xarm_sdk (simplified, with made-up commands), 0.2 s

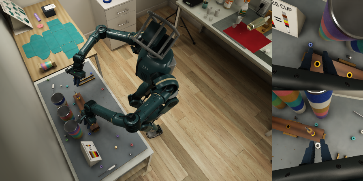R 594 -122 165, 36 33 -87, 68 -74 0, 16. L 585 200 109, 34 13 -93, 40 -92 2, 26. Base. Camera 408 753 1287, -17 -51 -84, -95 32 -1
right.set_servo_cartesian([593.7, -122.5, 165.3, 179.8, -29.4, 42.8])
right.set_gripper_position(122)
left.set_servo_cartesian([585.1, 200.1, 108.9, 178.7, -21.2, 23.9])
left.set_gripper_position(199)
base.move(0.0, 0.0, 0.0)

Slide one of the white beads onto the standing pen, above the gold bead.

right.set_servo_cartesian([601.1, -91.2, 178.7, 180.1, -29.9, 44.3])
right.set_gripper_position(3)
left.set_servo_cartesian([591.4, 226.5, 72.1, 179.4, -20.1, 28.8])
